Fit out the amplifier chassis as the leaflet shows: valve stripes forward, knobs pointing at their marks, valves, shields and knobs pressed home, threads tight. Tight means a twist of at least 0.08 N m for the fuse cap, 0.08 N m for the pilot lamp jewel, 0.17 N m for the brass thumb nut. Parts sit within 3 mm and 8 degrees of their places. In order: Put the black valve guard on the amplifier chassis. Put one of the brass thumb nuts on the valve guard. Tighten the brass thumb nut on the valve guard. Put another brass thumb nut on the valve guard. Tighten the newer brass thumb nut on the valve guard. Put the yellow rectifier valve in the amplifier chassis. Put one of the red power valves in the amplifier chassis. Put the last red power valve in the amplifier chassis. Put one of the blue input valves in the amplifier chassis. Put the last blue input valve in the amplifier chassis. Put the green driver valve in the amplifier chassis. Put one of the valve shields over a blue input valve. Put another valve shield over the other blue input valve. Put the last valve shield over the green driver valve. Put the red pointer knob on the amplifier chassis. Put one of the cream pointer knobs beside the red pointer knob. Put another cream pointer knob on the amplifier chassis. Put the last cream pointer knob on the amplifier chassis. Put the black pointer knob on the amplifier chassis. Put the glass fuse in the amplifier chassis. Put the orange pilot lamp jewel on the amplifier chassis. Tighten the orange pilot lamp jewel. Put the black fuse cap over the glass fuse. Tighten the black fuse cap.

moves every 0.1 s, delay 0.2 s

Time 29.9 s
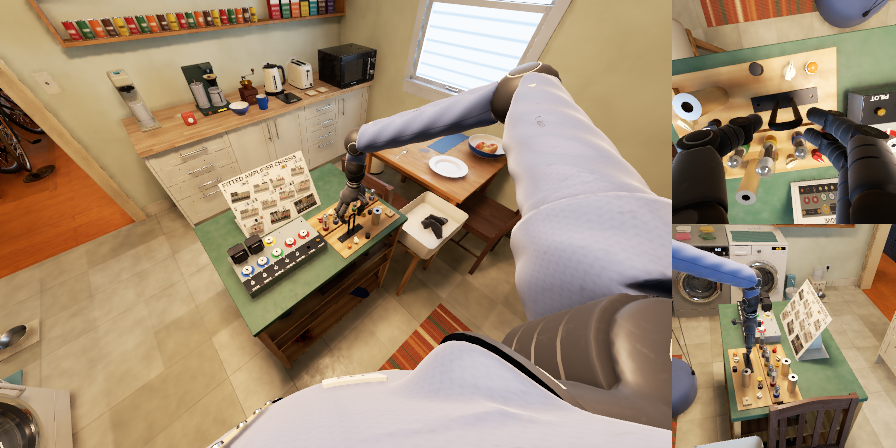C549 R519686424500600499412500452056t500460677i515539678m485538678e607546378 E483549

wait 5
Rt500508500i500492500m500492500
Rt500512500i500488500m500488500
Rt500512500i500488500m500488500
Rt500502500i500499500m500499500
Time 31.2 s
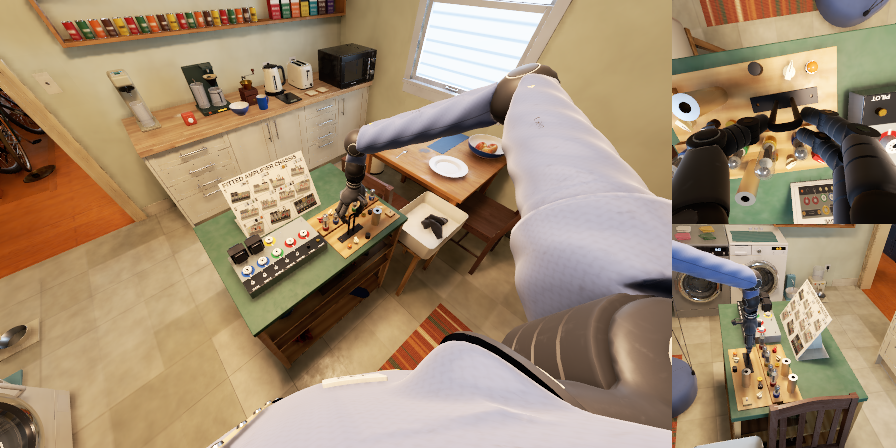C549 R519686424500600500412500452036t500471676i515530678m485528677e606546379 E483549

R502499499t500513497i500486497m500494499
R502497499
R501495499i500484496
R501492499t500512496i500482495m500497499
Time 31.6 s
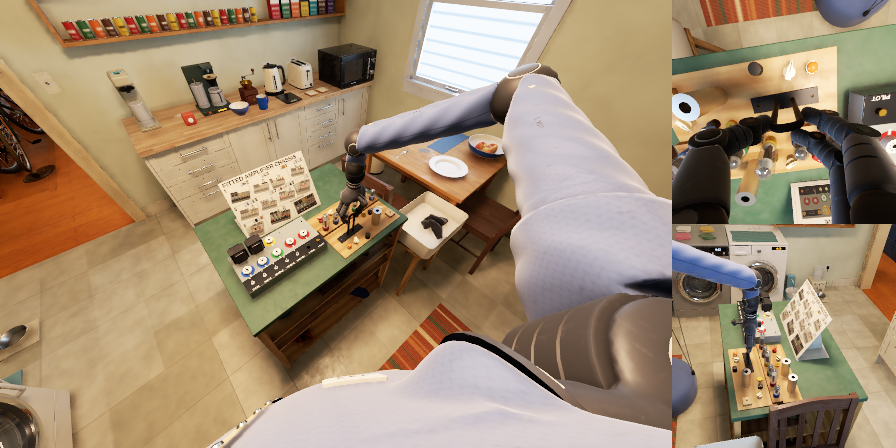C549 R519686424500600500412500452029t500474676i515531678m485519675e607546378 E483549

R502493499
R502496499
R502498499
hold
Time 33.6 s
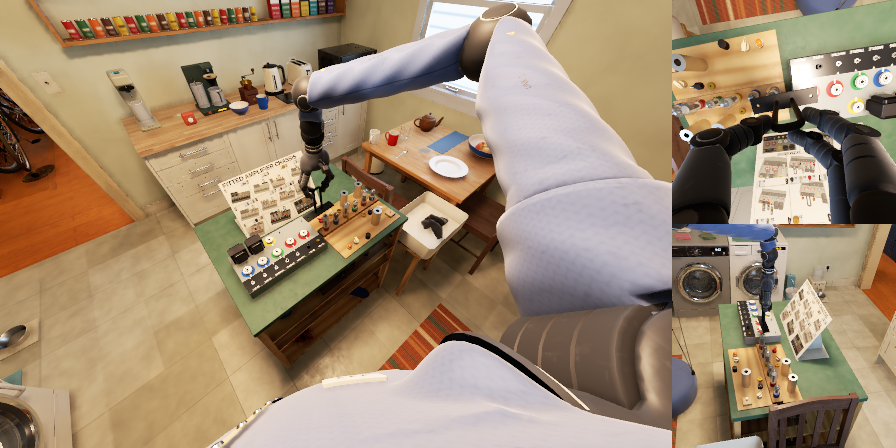C549 R479647422501600499412500453027t500474676i515532679m485516674e581525382 E483549

R442511497e426518504
R458525497i500481495m500500501e439524502
R475535497
R492536498
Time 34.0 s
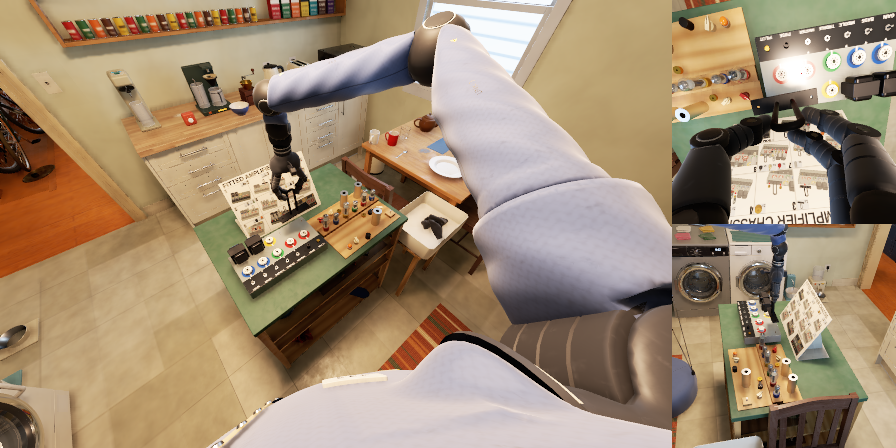C549 R453650421501600500412500453027t500474676i515532679m485516674e557528385 E483549

R501529499
R503521499
R502513499
R501506499500500500500
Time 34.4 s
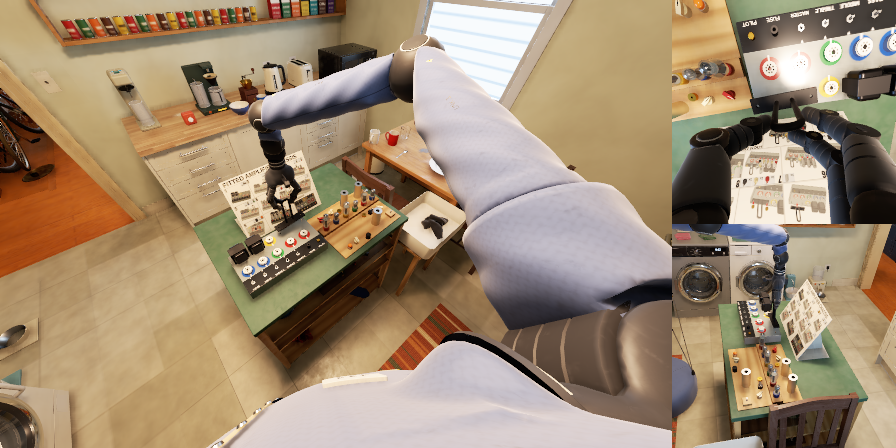C549 R449663421500600500412500453027t500474676i515532679m485516675e548536385 E483549

hold
hold
hold
hold
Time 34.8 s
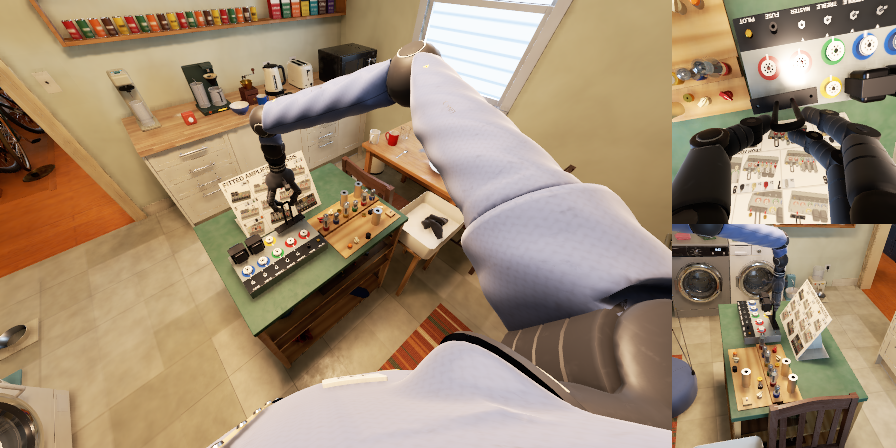C549 R449666421500600500412500453027t500474676i515532679m485516675e548539386 E483549

hold
hold
hold
R502502500500501501500
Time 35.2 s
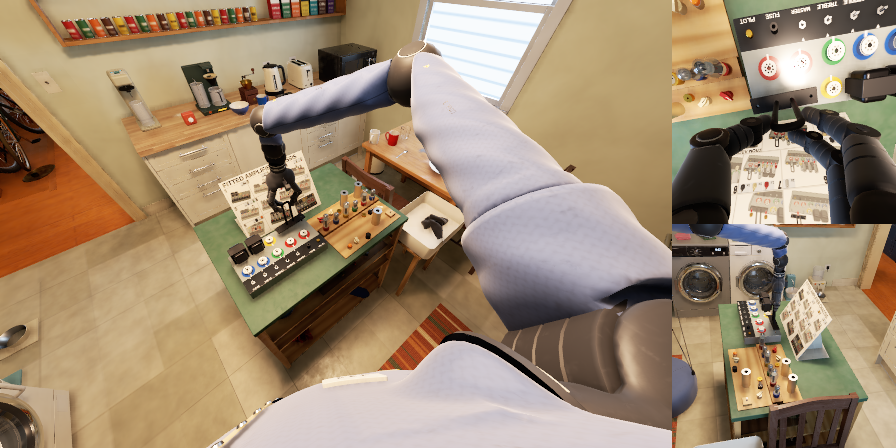C549 R449666421500600500412500453027t500474676i515532679m485516675e548539386 E483549

R503504501499502502500
R505505502498502502500
R504505502498502501500
hold
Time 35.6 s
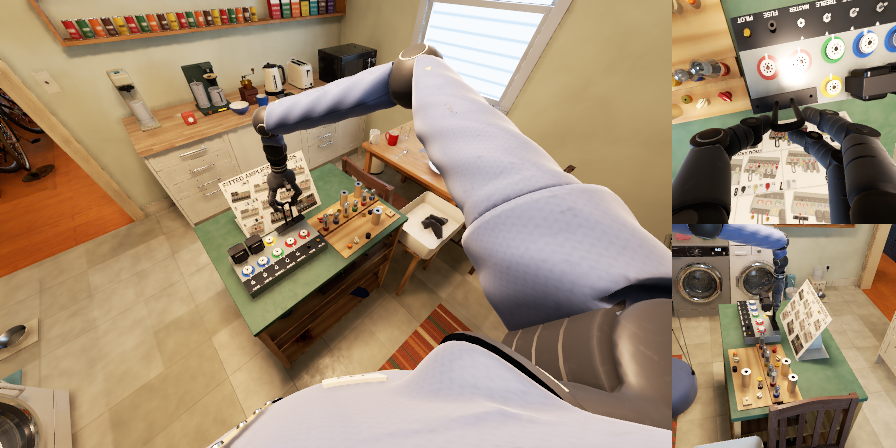C549 R449667422499600499411498455027t500474676i515532679m485516675e549540386 E483549

hold
Rt500511497i500480494
hold
hold
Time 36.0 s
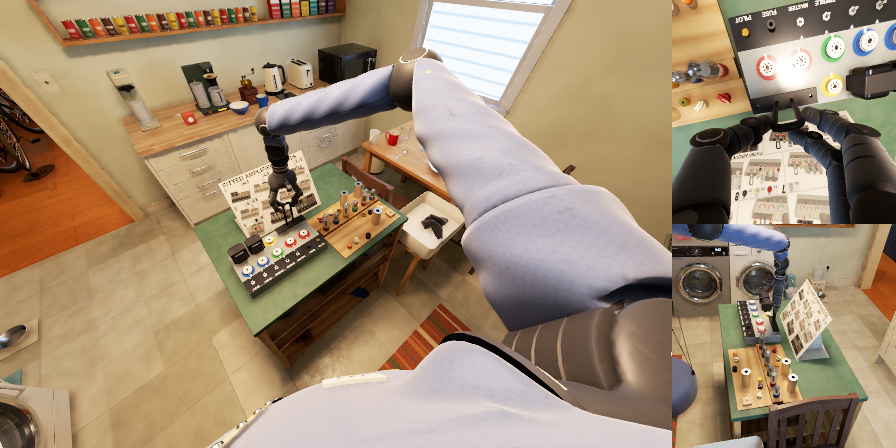C549 R449668422498600497410497456027t500474676i515532679m485516675e550541386 E483549

hold
R502500499
hold
hold
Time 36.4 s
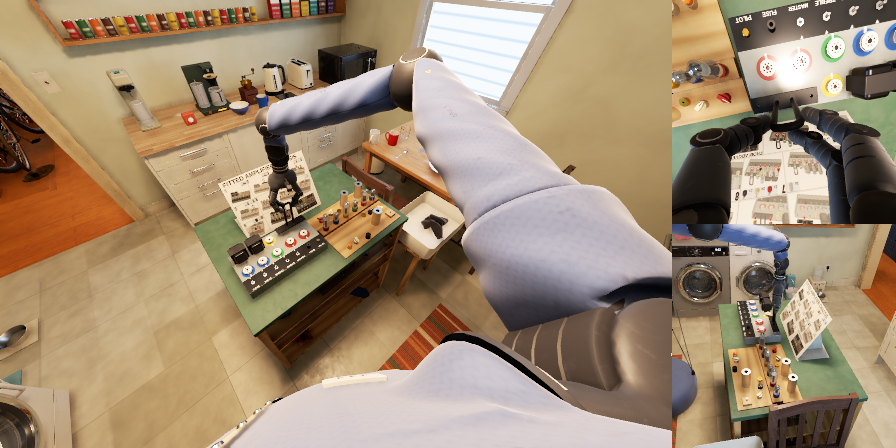C549 R449668422498600498410497456027t500474676i515531679m485516675e550541386 E483549

R502500498501500500500
R501500498
R501501498501500500500
R501503499501500500500
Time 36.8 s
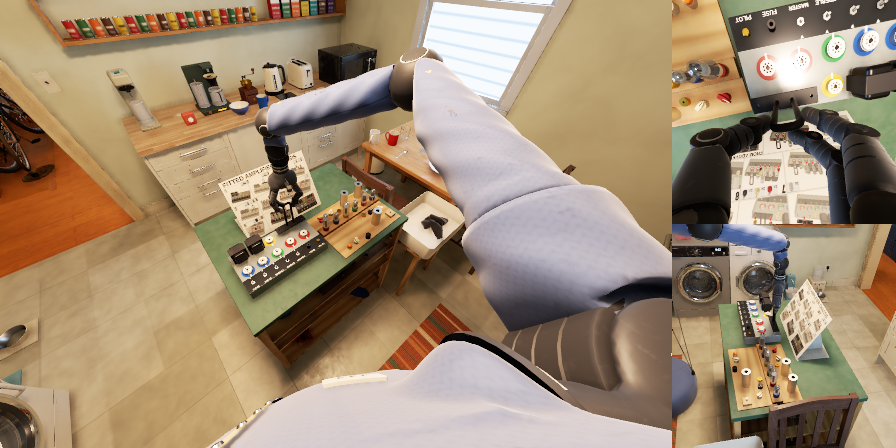C549 R449668422498600498410498456027t500474676i515531679m485516675e550541386 E483549

R502505499
R502505499
R502505499
R501505499
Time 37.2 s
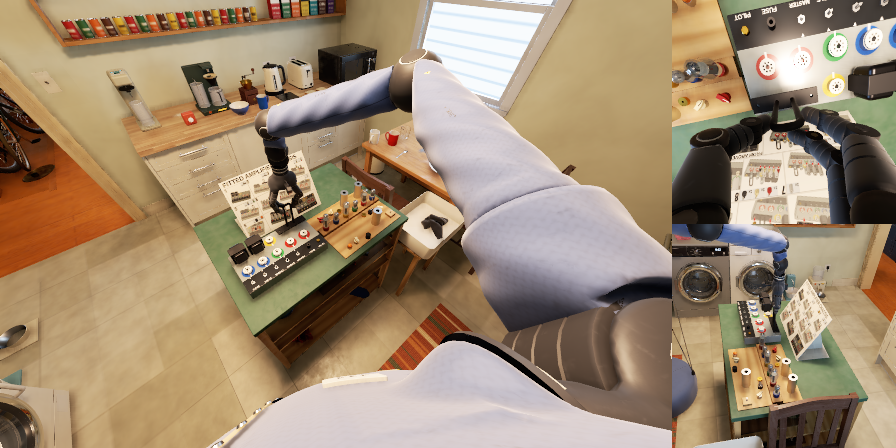C549 R449670422498600499410498456027t500474676i515531679m485516675e550542386 E483549

R501505498
R502505498
R502504499
R502504499
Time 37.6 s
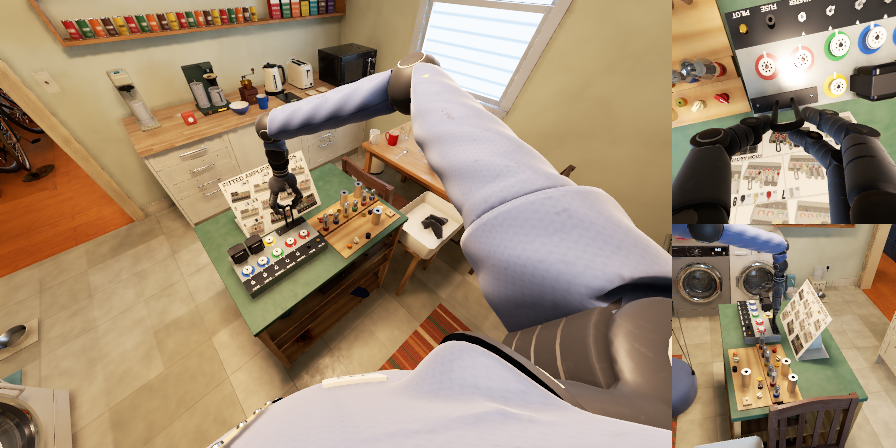C549 R449672422498600499410498456027t500474676i515531679m485516675e549543386 E483549

R501503499
hold
hold
hold
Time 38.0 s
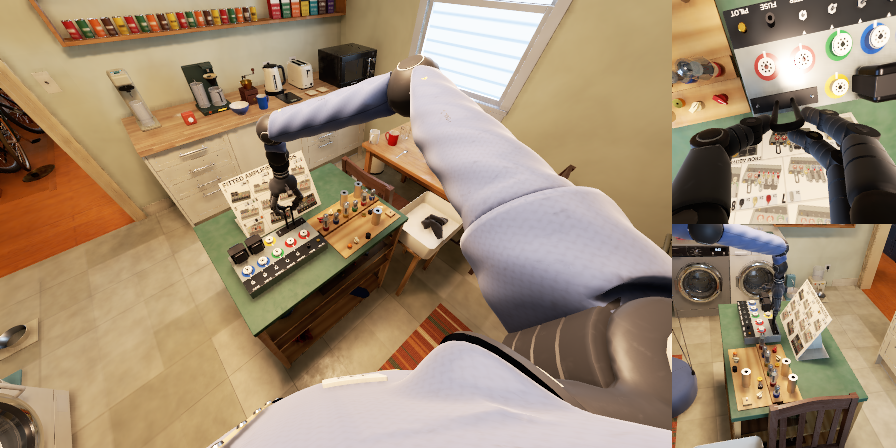C549 R449673422498600499410498456027t500474676i515531678m485516675e549544386 E483549

R502501499t500506499i500490498
Rt500501500i500499500
Rt500499500i500501500m500502500
Rt500497500i500503500m500503500
Rt500496499i500503499m500505500
Rt500492499i500507499m500513501
Rt500489500i500508500m500517502
Ri500504500m500515502
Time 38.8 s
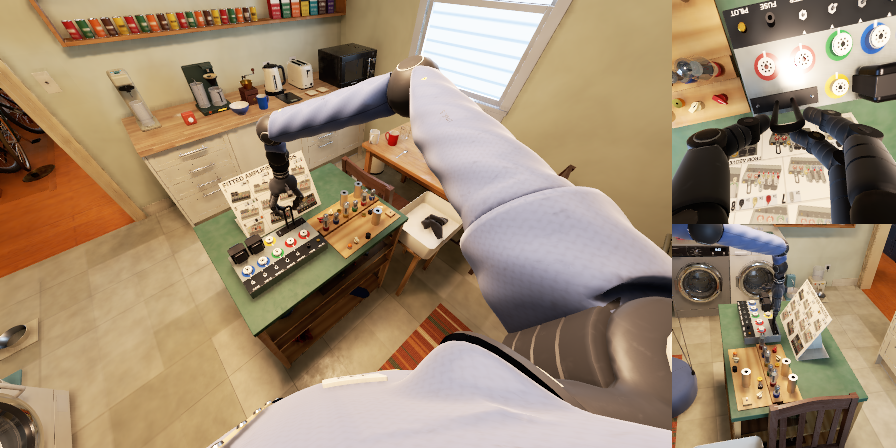C549 R449674422498600499410498456035t500470676i515535678m485520675e549545386 E483549

Ri500500499m500510501
Ri500499500m500505501
R502497499i500499500
R502490499e481497498
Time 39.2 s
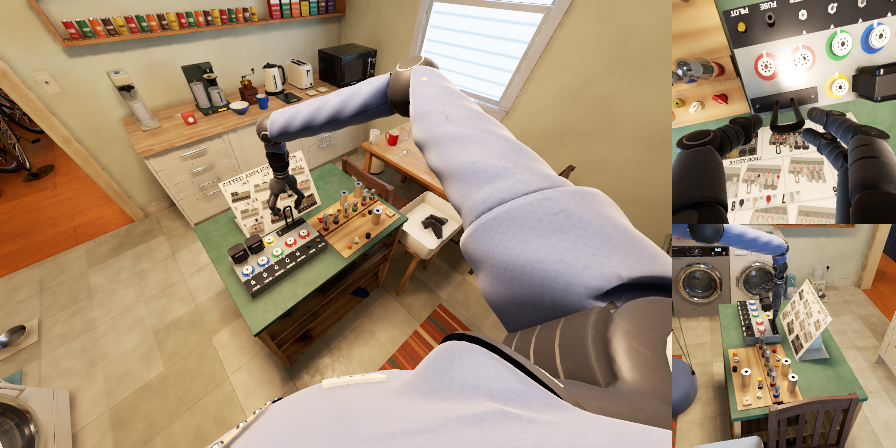C549 R449673422498600499410498456056t500460677i515539678m485537677e549545386 E483549

R504478500m500501500
R507464500500499500500
R521462505500497500500
R541473512501494500500
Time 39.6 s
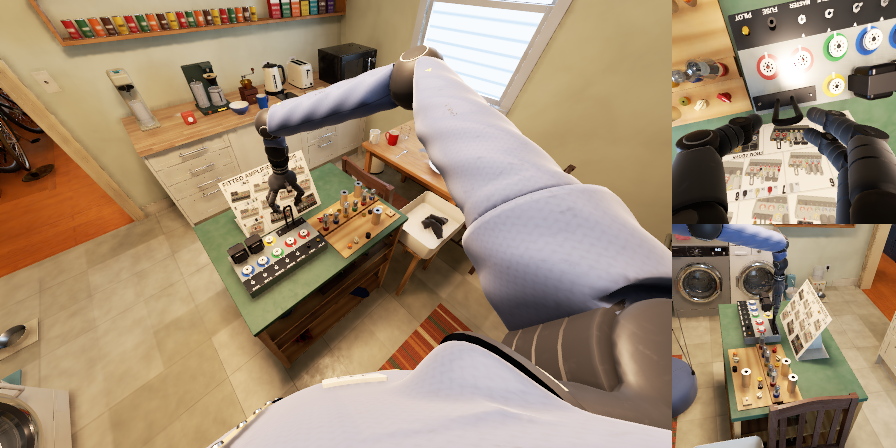C549 R450667422498600499410498456057t500460677i515539678m485539678e550540386 E483549

R557490517501491500500e524493500
R564505519500490500500e525499500
R563513520500490500500e525503499
R563517519501490500500
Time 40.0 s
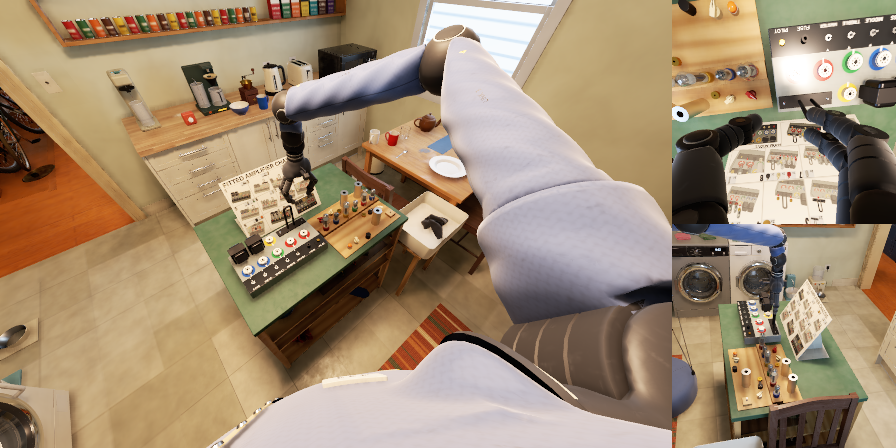C549 R467658428498600501415499447057t500460677i515539678m485539678e564533386 E483549

R563515519501490499500
R563514519501490499500e521508498
R563515519502490499500e520505497
R564515519502490500500e519507497
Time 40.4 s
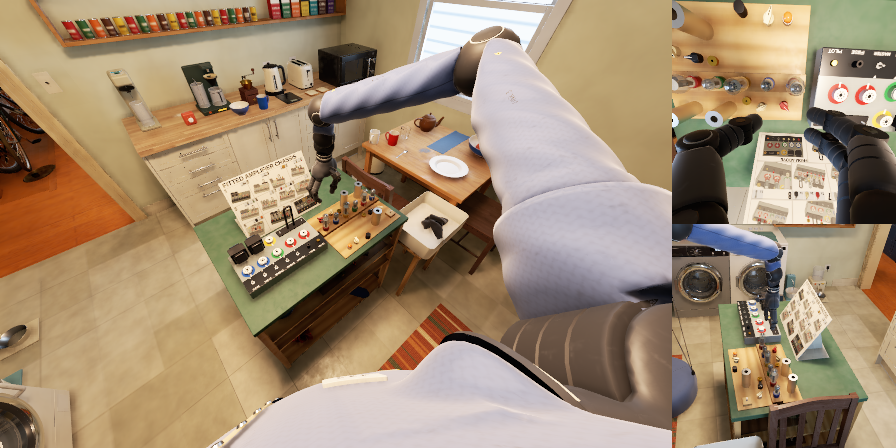C549 R492664436498600501424500435057t500460677i515539678m485539678e582533384 E483549

R564515519501490500500e517509497
R563515519501490500500e516511497
R558522517502490499500e516525498
R552533515502492499500e511534500
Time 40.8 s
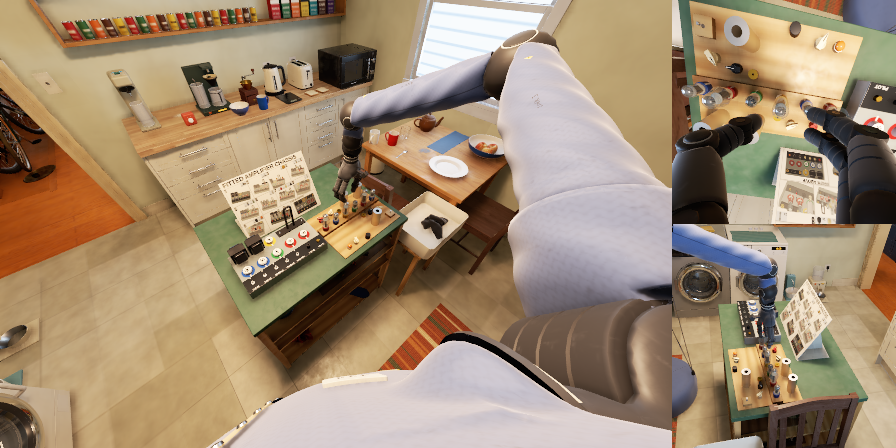C549 R518670445499600502434501425057t500460677i515539678m485539678e597533380 E483549

R538544510501494499500e497533504
R521547506
R508543502501499500500
R502536499
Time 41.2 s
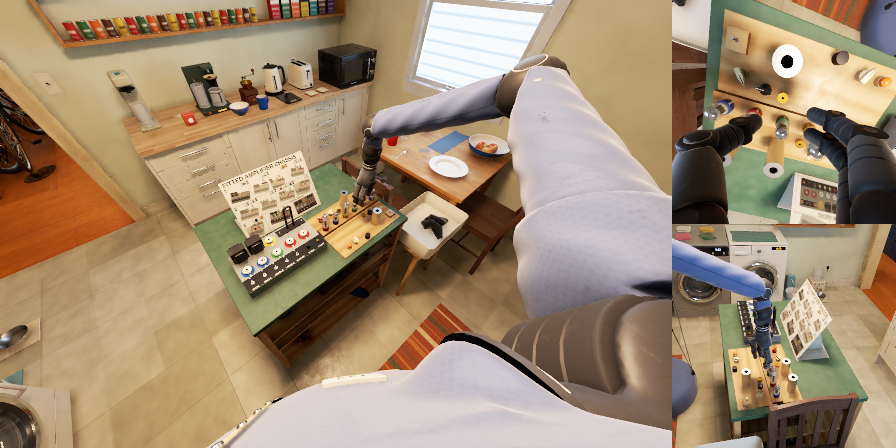C549 R537684451499600503443502418057t500460677i515539678m485539678e607542378 E483549

R502527498
R501517498
R502510499
hold
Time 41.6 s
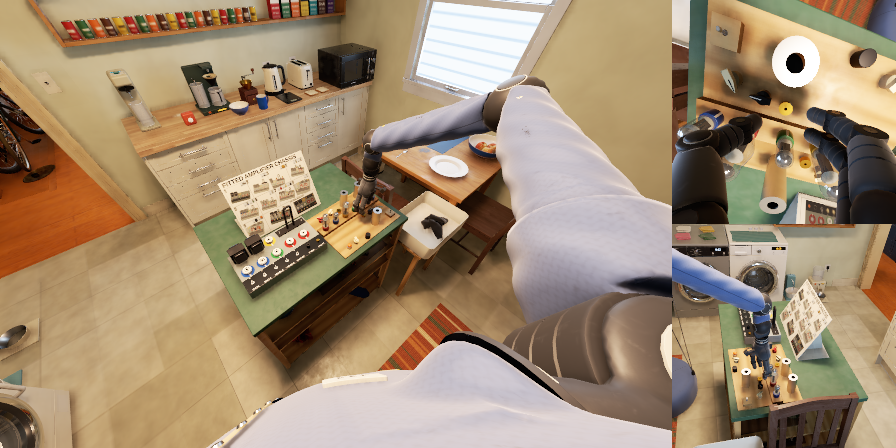C549 R538698451499600504443503418057t500460677i515539678m485539678e606552379 E483549

hold
hold
hold
hold
hold
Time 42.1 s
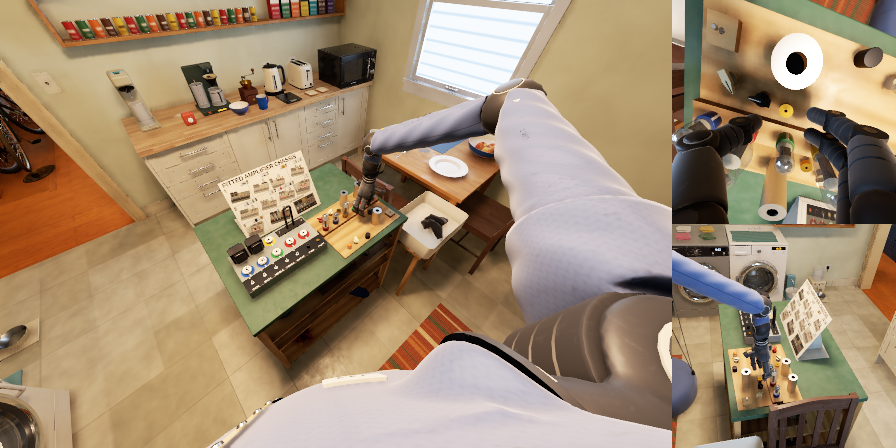C549 R538699451499600504443503418057t500460677i515539678m485539678e605553379 E483549

hold
R501502499t500508500i500492500m500492500
R501504499t500512500i500488500m500488500
R501505499t500512500i500488500m500488500
R501505499t500503500i500498500m500498500
R501505499t500507498i500494499m500495499
R501505499t500502500i500498500m500498500
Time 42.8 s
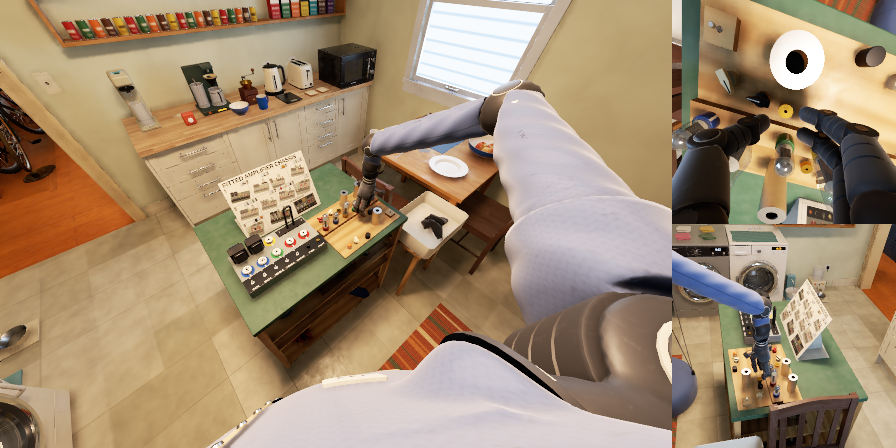C549 R538701451499600504443503418034t500471677i515528678m485528678e605554379 E483549

R502504499t500507498i500494499m500494499
R502504499t500499501i500500501m500499501
R502506499
R501508499e478508507
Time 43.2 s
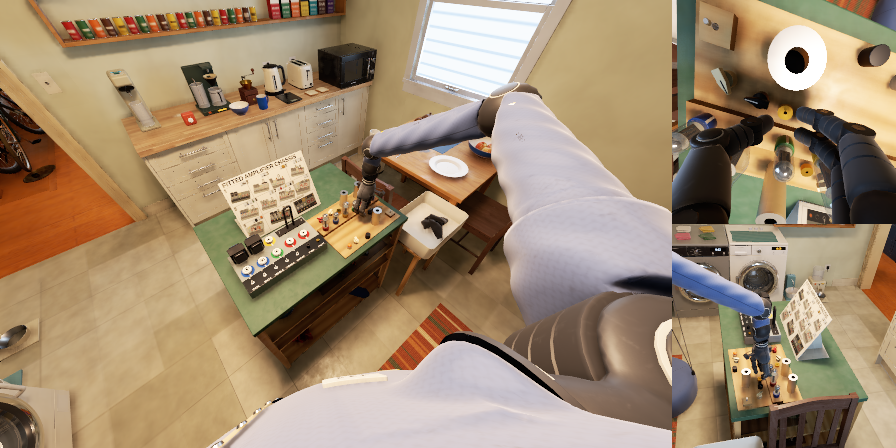C549 R538703451499600504443503418026t500476675i515524677m485524677e604555379 E483549

R501510499
R502511499
R503513499
R502511499
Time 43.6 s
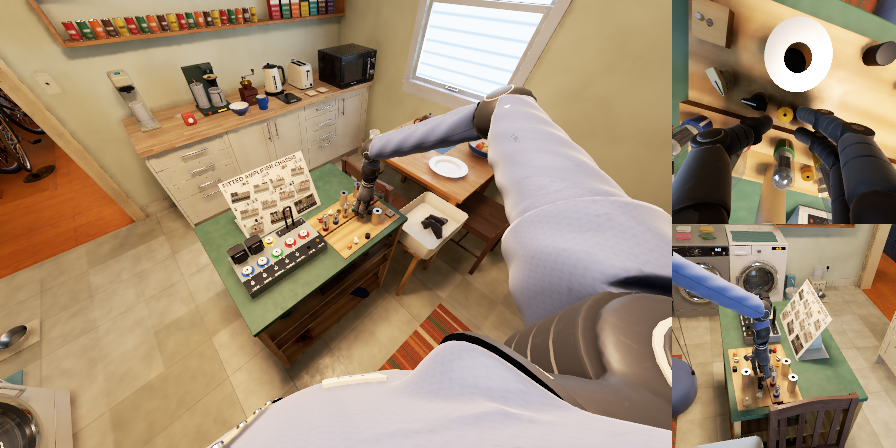C549 R537706451499600504443503418029t500474677i515525679m485525679e603557380 E483549

R501508499
R501504499
R501502499
hold
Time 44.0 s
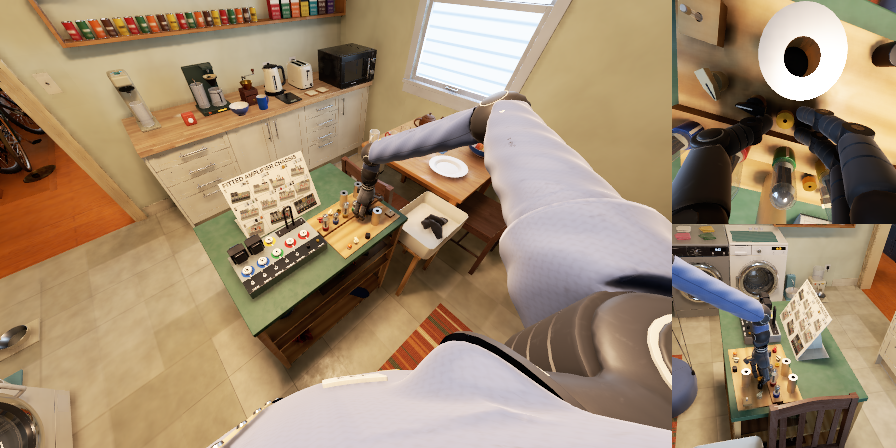C549 R537710451499600504443503418029t500474677i515525679m485525679e602559380 E483549

hold
Rt500505500i500494500m500494500
hold
Rt500505500i500494500m500494500
Rt500505500i500494500m500494500
Rt500501500i500494500m500494500
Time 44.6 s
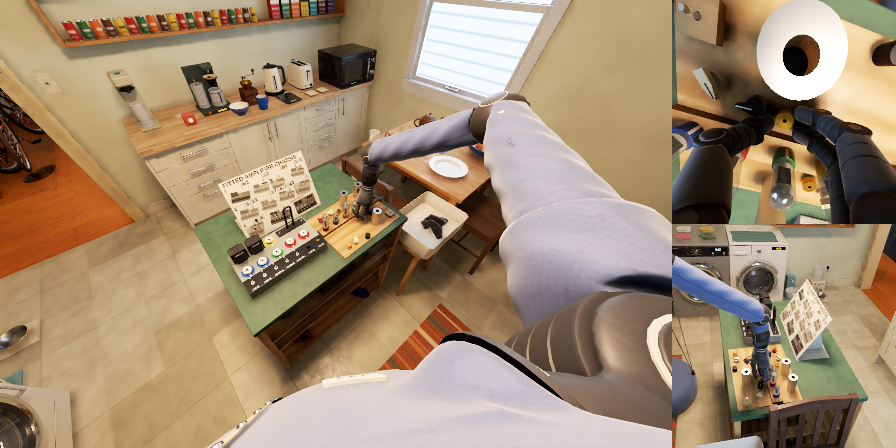C549 R537710451499600504443503418022t500477677i515521679m485521679e602560380 E483549

Ri500499499m500494499
Rt500499500m500494500
Rm500494500
Rm500495500
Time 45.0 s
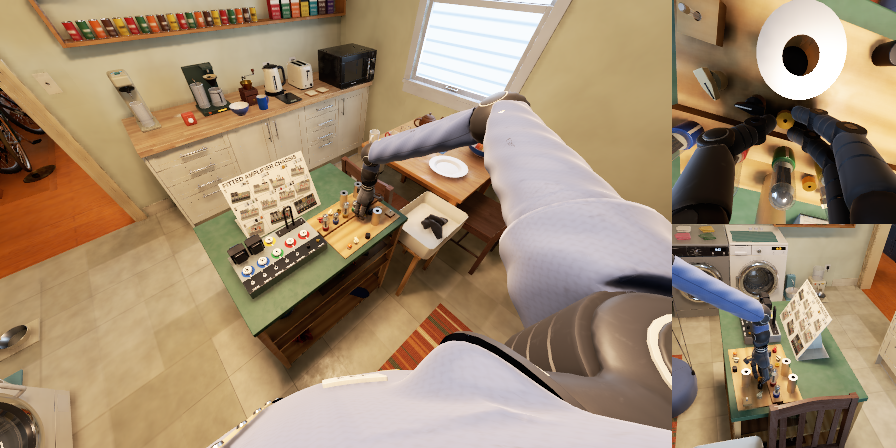C549 R537710451499600504443503418016t500478677i515519679m485514678e602560380 E483549

Rt500504498i500497499m500498498
Rt500510496i500493498m500496497
Rt500515494i500489496m500492496
R502497499t500513496
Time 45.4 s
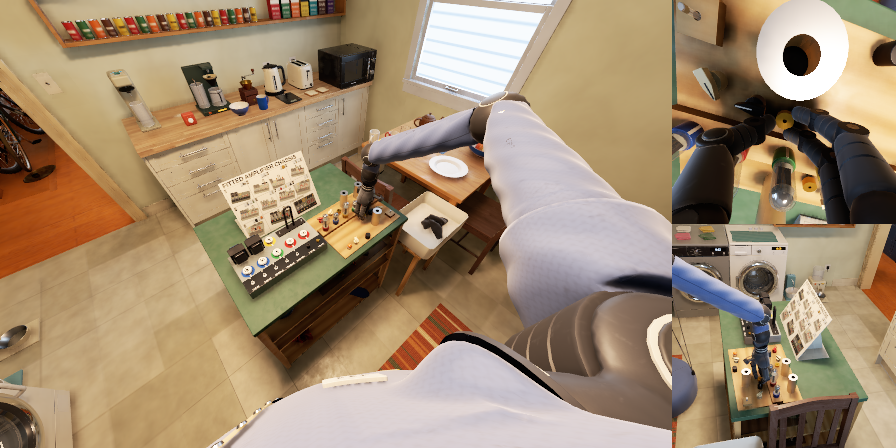C549 R537710451499600504443503418014t500478677i515519678m485510678e602560380 E483549

R502490499t500509497i500491497m500494498
R502478500m500495498
R501464499
R498451498i500490497
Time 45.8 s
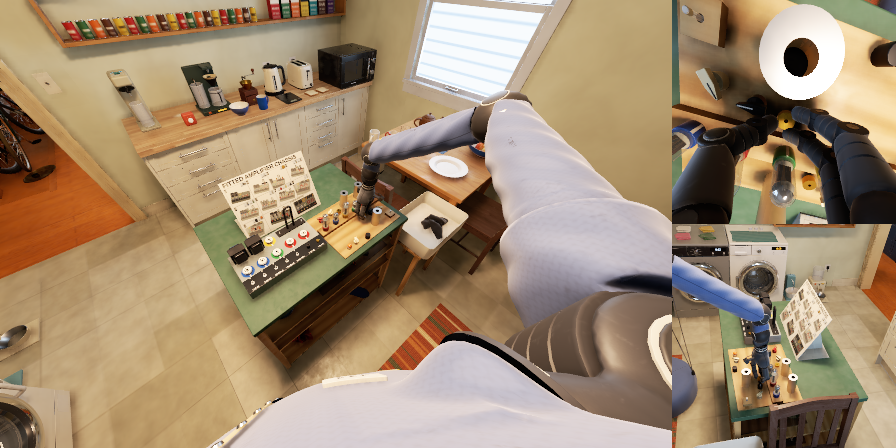C549 R538709451499600504443503418010t500481676i515519678m485509677e602559380 E483549

R492442496500502499500e490470503
R480444491499506499500t500511496i500489496m500493497e480473506
R464455484499509500500t500512495i500487495e471482509
R451467480499512500500t500513495m500492497e462490512
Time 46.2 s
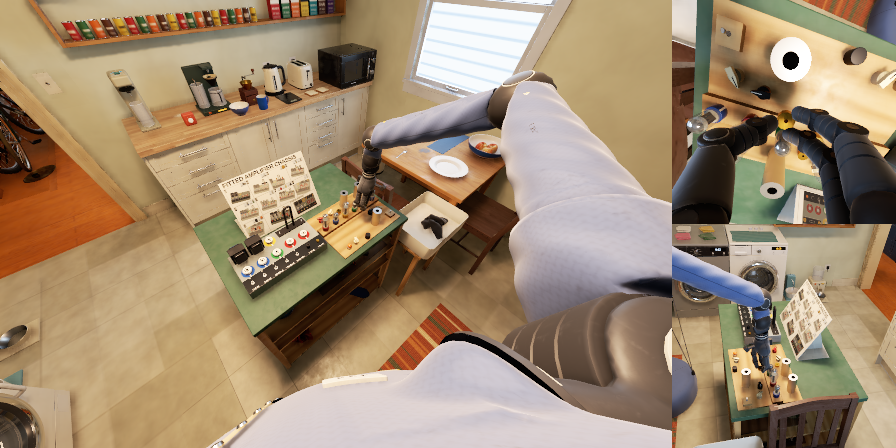C549 R536689451499600505442504418011t500481676i515519678m485509677e607547378 E483549

R445478477499514500500e455498514
R442481476499515500500e452500514
R442483475499514500500e448502514
R443483475499514500500e446502513
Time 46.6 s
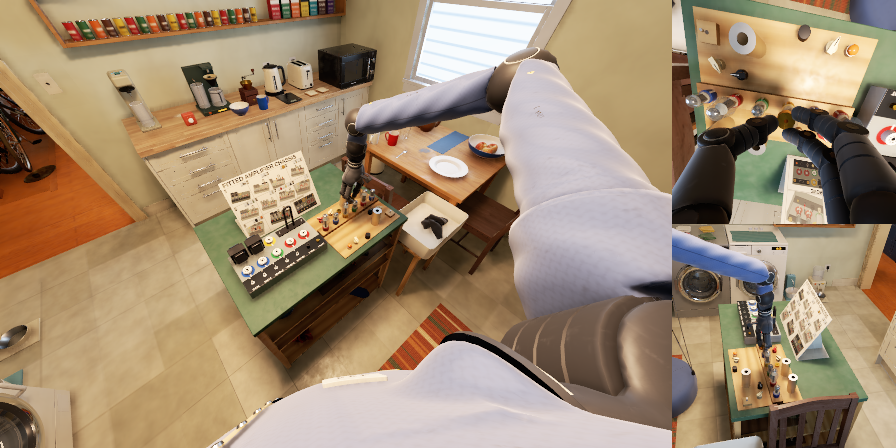C549 R517674443500600505430503429010t500481676i515519678m485508677e600540380 E483549

R443483474499514500500e444503512
R443482475500515500500e444501510
R442482475500515500500e440503509
R442483475500514501500e439502507
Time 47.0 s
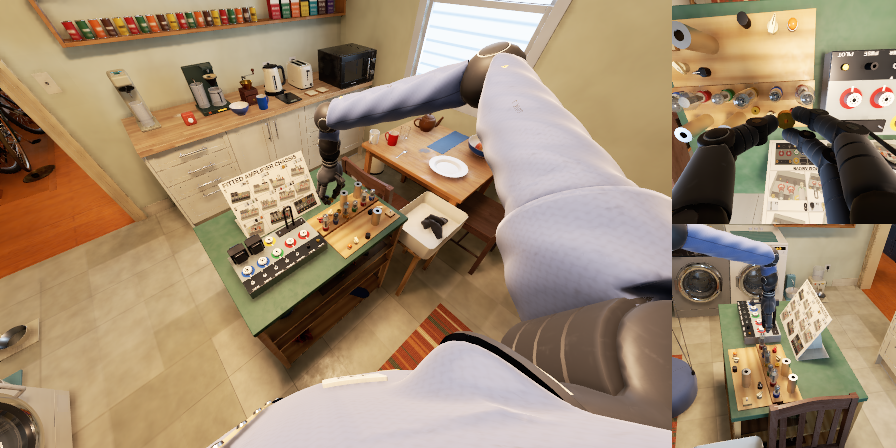C549 R493667433501600504416503445010t500481676i515519678m485508677e586539384 E483549

R443483475500514501500e433491504
R443483476500514500500e431487501
R442481475500515500500e431492499
R445493476499514501500e430493496
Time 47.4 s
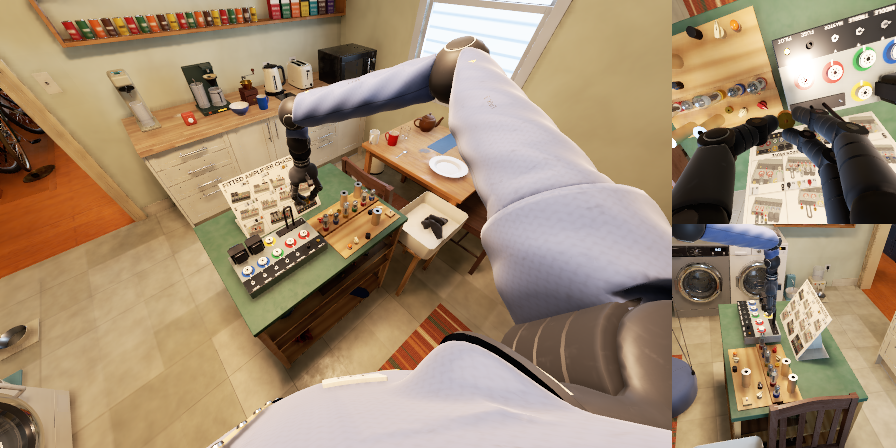C549 R468659423501600504407503464010t500481676i515519678m485508677e567535386 E483549

R449509478500513501500e432504495
R462529483500510501500e441525497
R481550490e457541499
R496557497
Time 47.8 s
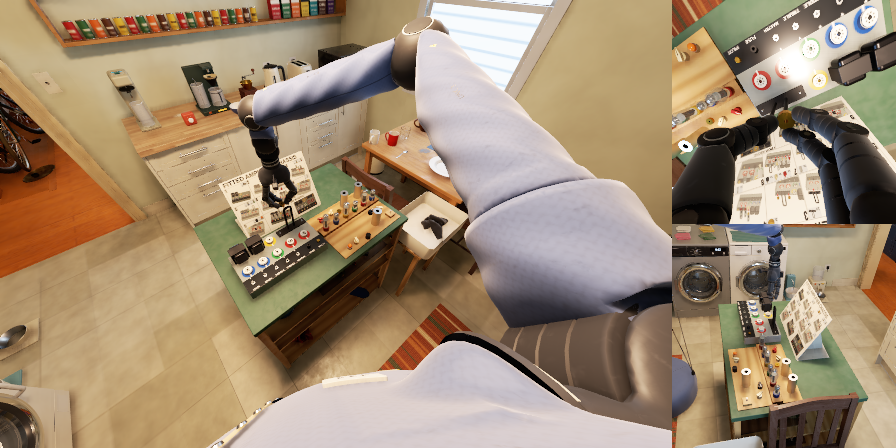C549 R444656413502600504401502484010t500481676i515519678m485508677e545530385 E483549

R502555499501500501500
R503544499e482543499
R503535498
R502526498i500486494m500494497
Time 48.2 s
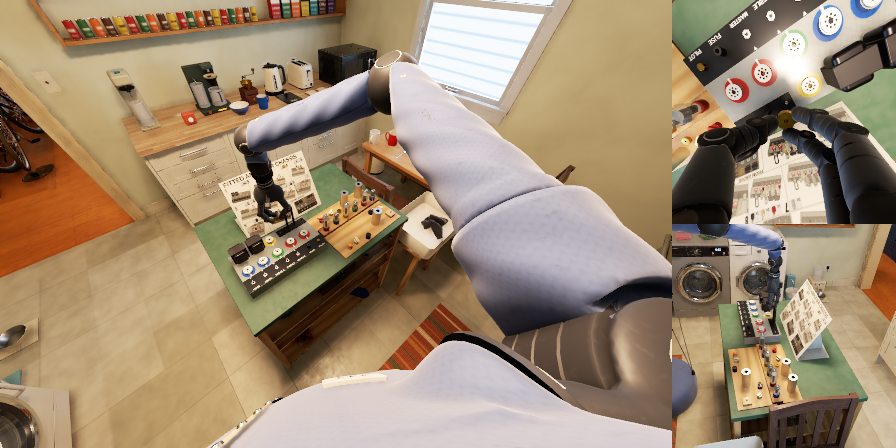C549 R439677411502600503401502489010t500481676i515519678m485508677e537544385 E483549

R502517499
R502510499t500510496i500488495m500495498
Rt500508497i500490496m500497499
hold
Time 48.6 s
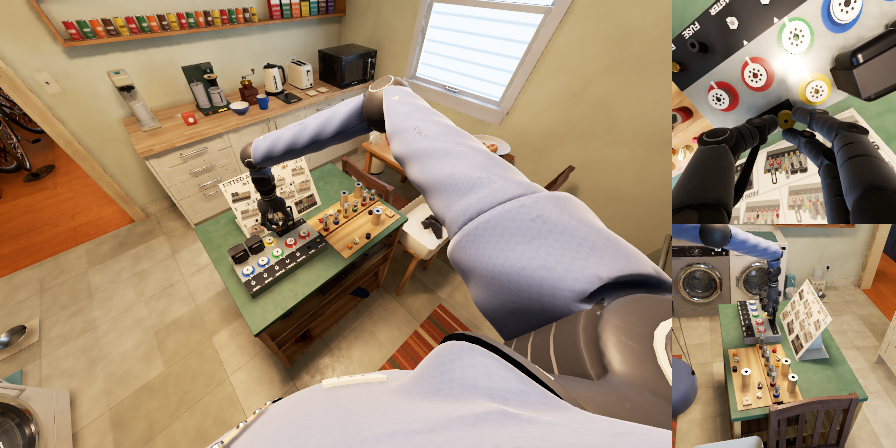C549 R439689411502600504401502489010t500481676i515519678m485508677e536554385 E483549

hold
hold
hold
hold
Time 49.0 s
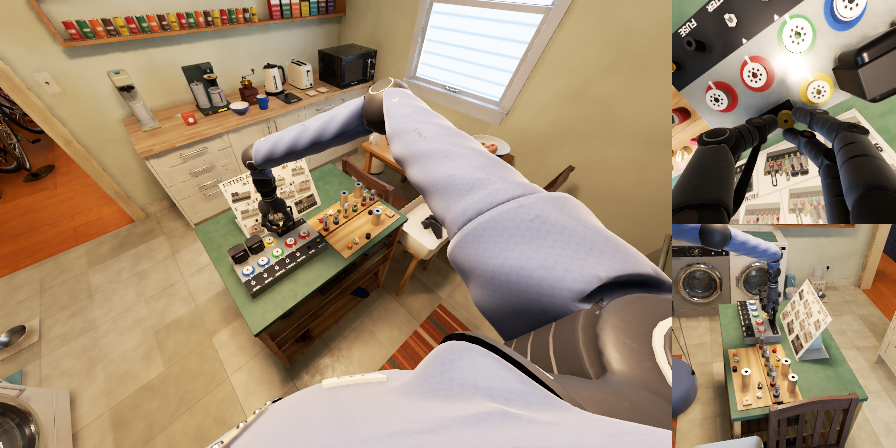C549 R439690411502600504401502489010t500481676i515519678m485509677e536555385 E483549

hold
R501503500
R501506501
R500508501499500500500
R500507500
R501504500
hold
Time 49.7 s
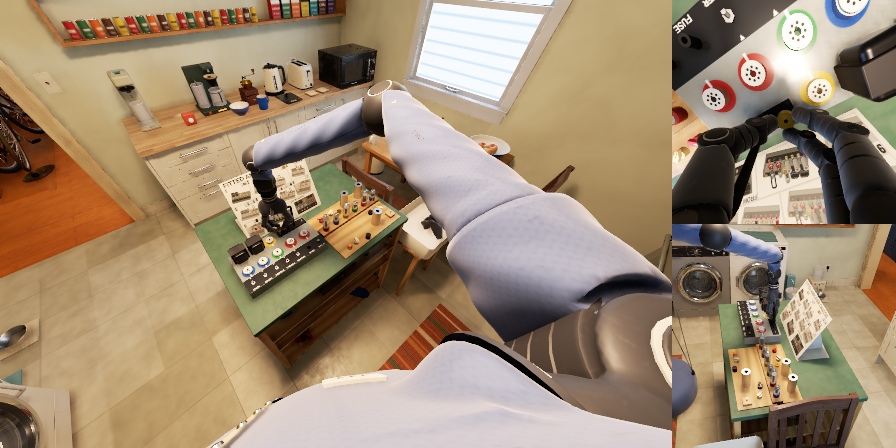C549 R438692411502600504401502489010t500481676i515519678m485509677e535556385 E483549

hold
hold
hold
hold
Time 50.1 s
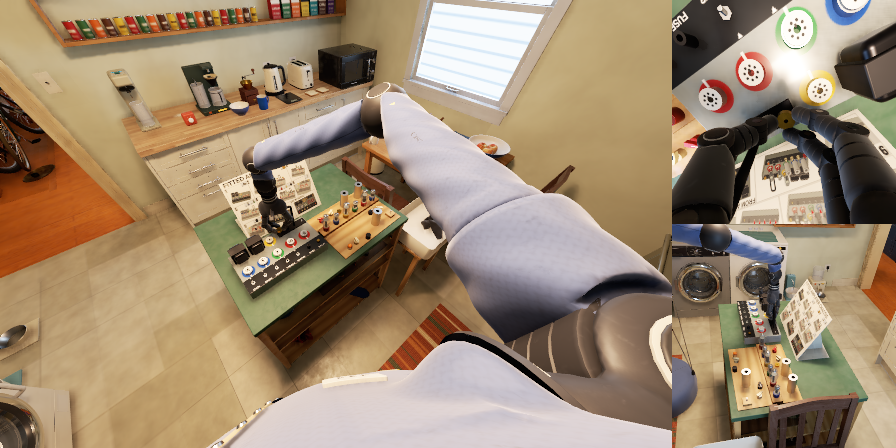C549 R438693412502600503401502489010t500481676i515519678m485509677e535557385 E483549

hold
R502501498
hold
R502502499
R501504499
R501506499
R502506499
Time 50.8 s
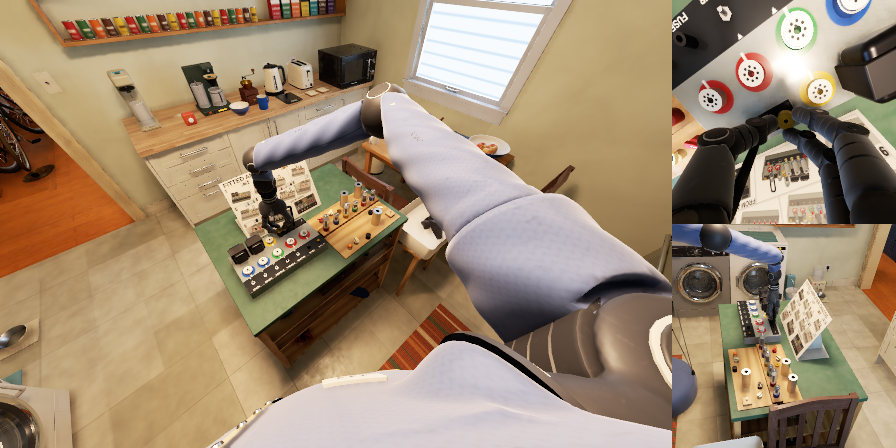C549 R438694412502600503401502489010t500481676i515519678m485509677e535557385 E483549

R502505499
R502505499
hold
R502502499t500509497i500489496
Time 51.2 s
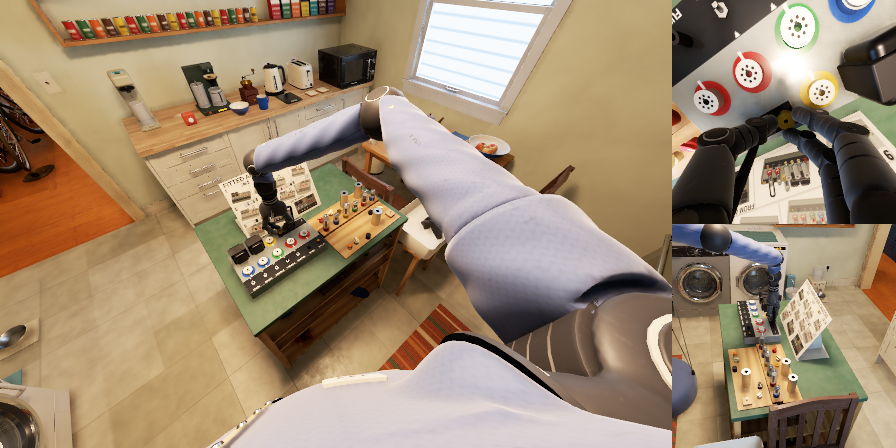C549 R438696411502600503401502489010t500481676i515519678m485509677e534559384 E483549

Rt500511496i500488496m500495498
Rt500509497m500496499
Rt500511496m500495498
R502502499499512501500t500513495i500486495m500494497
R504501499498531502500e493520498
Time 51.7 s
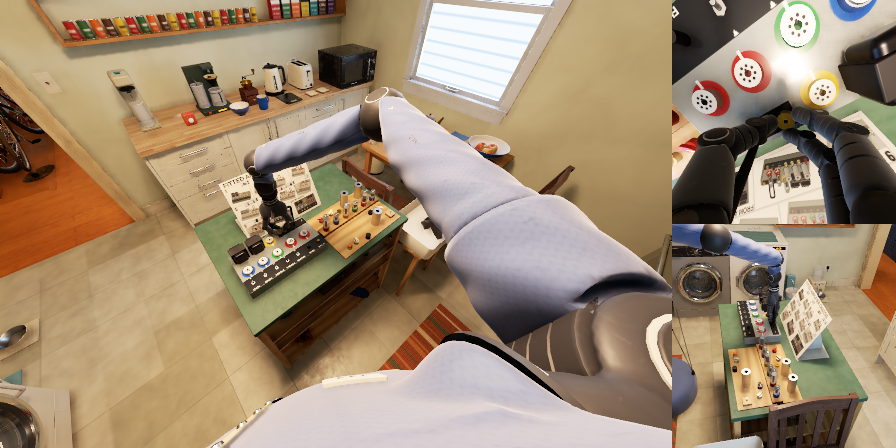C549 R438696412501600503401502489010t500481676i515518677m485509677e534559385 E483549

R505501498498545502500m500494498e497526498
R504501497498550501500e495527497
R503501497499540501500
R502501498500521500500
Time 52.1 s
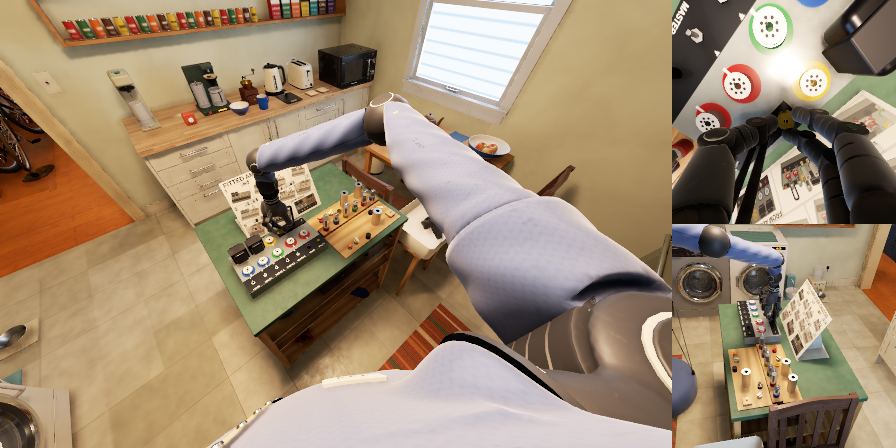C549 R439696412500600501403500526010t500481676i515518677m485508677e538563385 E483549

hold
hold
R502501498500520500500t500508497i500489496m500497499
R502501497500541500500e490521495
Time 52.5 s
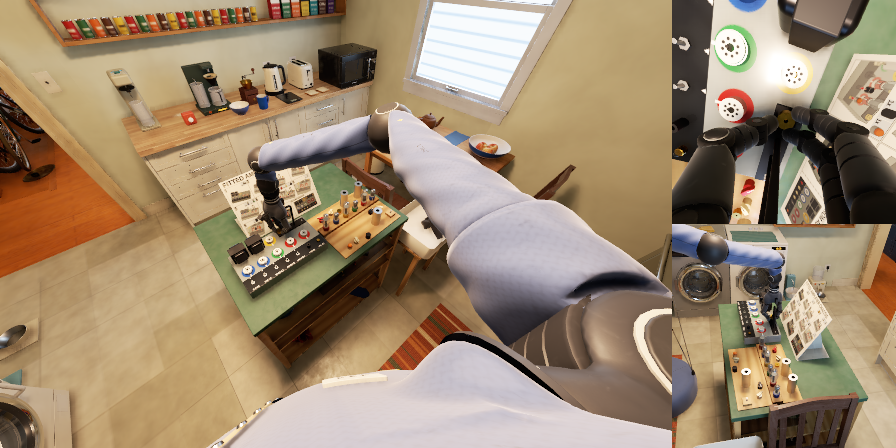C549 R439696411500600500419499559010t500481676i515519677m485508677e540568385 E483549

R502501496500550500500t500509497
R502501496500547500500t500510496i500487495m500495498
R502501497500530500500t500512496i500486495m500494498
Rt500512495m500493497
